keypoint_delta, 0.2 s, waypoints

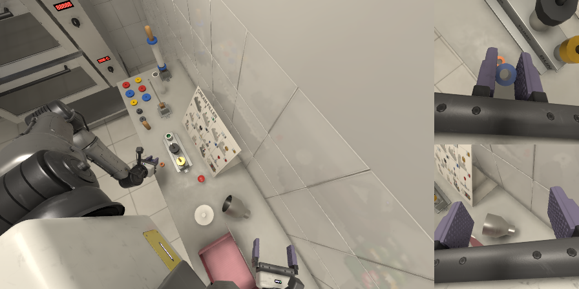R 174 616 -101, 16 35 92, 98 0 -18, 94. L -329 865 248, 21 71 67, 95 0 -30, 24. Base. Head 45 69. Camera 1010, 0 93 36, 100 0 0

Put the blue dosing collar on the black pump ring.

R500500500 L525472529488498504534499492 B500500500 E499500
